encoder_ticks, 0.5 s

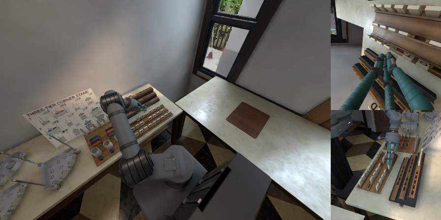R joints -55 67 65 71 -72 58 -44, 603 -162 95, 0 -66 -75, -84 40 -36, 11. Torso joints 777. Base. Camera -2 119 827, 49 -42 -76, -65 -76 0
1423,2810,2790,2858,1223,2711,1543,11,777,0,0,2048

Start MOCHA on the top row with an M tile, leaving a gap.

1627,2607,2769,2690,1338,2742,1404,8,777,0,0,2048
